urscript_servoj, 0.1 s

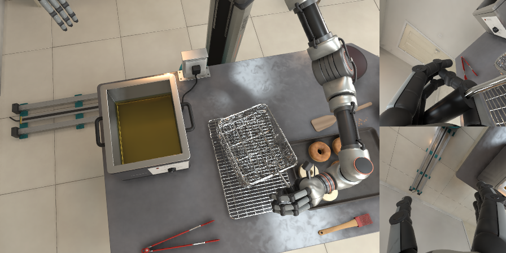R joints 103 33 -89 92 102 -98 -30, 639 -203 344, 0 0 -100, 0 100 0, 126, tips 0 -75 145, 23 74 147, 0 74 147, -23 74 147. L joints 20 61 11 51 135 -65 -49, 614 721 239, 90 -44 0, -25 -51 -82, 0, tips 0 0 141, 23 9 139, 0 -10 148, -23 3 142. Torso joints 842. Base. Camera 806 549 1027, -24 -21 -95, -68 74 0
servoj([1.8052, 0.5743, -1.5560, 1.5994, 1.7731, -1.7059, -0.5307]) # right
rq_move(0) # right
set_thumb([0.000, -0.075, 0.145]) # right
set_index([0.023, 0.074, 0.147]) # right
set_middle([0.000, 0.074, 0.147]) # right
set_ring([-0.023, 0.074, 0.147]) # right
servoj([0.3492, 1.0621, 0.1987, 0.8825, 2.3589, -1.1390, -0.8608]) # left
rq_move(255) # left
set_thumb([0.000, 0.000, 0.141]) # left
set_index([0.023, 0.009, 0.139]) # left
set_middle([0.000, -0.010, 0.148]) # left
set_ring([-0.023, 0.003, 0.142]) # left
set_torso([0.842])
set_base([0.000, 0.000, 0.0000])

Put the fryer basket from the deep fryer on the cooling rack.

servoj([1.8045, 0.5772, -1.5562, 1.6035, 1.7728, -1.7047, -0.5296]) # right
servoj([0.3753, 1.0322, 0.1813, 0.8167, 2.3453, -1.1591, -0.8906]) # left
set_thumb([0.000, -0.019, 0.128]) # left
set_middle([0.000, 0.010, 0.139]) # left
set_ring([-0.023, 0.007, 0.141]) # left
set_base([0.000, 0.000, 0.0001])
